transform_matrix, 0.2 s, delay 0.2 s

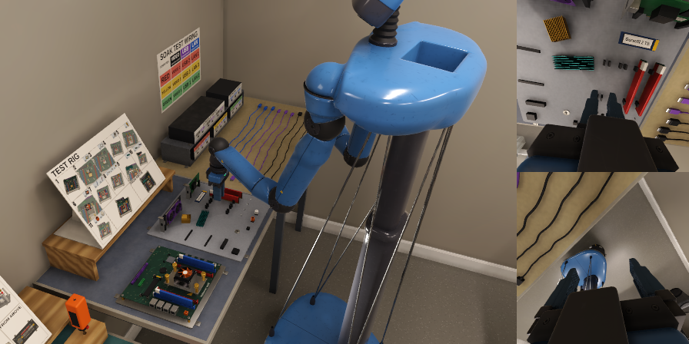R 360 -411 95, 0 0 -100, -29 -96 0, 94. L 502 145 78, 0 0 -100, 25 -97 0, 20. Base. Camera -344 1247 1178, 42 -70 -58, -83 -55 5
right matrix: 0.956 -0.293 0.003 0.360 -0.293 -0.956 0.002 -0.411 0.002 -0.003 -1.000 0.095; gripper: 0.094
left matrix: 0.968 0.249 -0.003 0.502 0.249 -0.968 0.003 0.145 -0.002 -0.004 -1.000 0.078; gripper: 0.020
base: 0.000 0.000 0.000

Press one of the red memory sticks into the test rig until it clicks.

right matrix: 0.956 -0.293 0.003 0.360 -0.293 -0.956 0.003 -0.411 0.002 -0.004 -1.000 0.095
left matrix: 0.968 0.250 0.001 0.526 0.250 -0.968 -0.004 0.082 0.000 0.004 -1.000 0.072
